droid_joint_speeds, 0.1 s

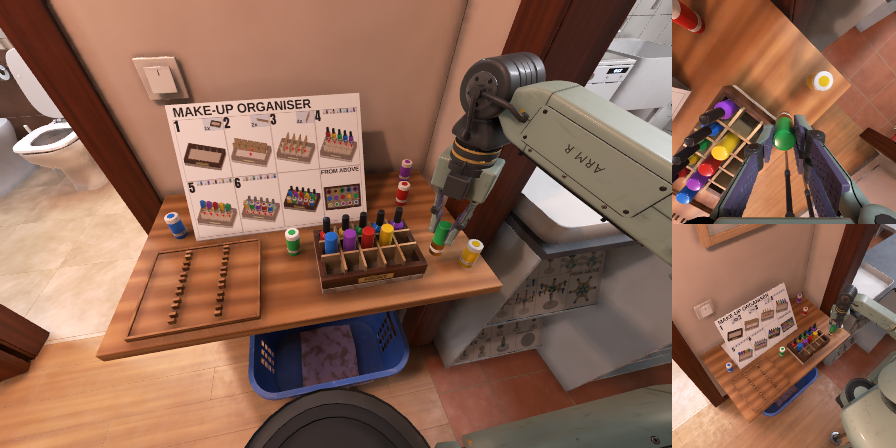R joints 87 107 -69 111 -66 102 67, 595 -198 123, 0 0 -100, -61 -79 0, 24. Torso joints 542. Base. Camera 238 1 476, 72 1 -70, 1 -100 0

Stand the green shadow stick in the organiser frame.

[-0.45, 0.26, 0.03, -0.23, 0.21, 0.02, 0.31, 0.87, 0.000, 0.000, 0.000, 0.00]
